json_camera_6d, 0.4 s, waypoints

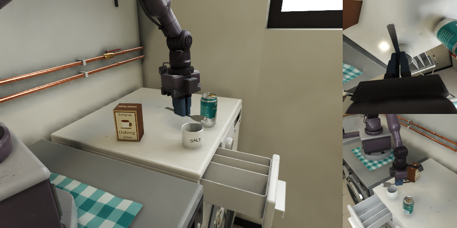R 29 -11 632, 6 93 36, 78 -27 57, 7. Camera 338, -3 -92 -40
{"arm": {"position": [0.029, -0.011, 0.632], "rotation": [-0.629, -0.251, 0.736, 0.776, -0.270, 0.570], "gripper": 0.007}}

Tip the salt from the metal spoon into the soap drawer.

{"arm": {"position": [0.030, 0.002, 0.587], "rotation": [-0.782, -0.199, 0.590, 0.621, -0.328, 0.712], "gripper": 0.000}}
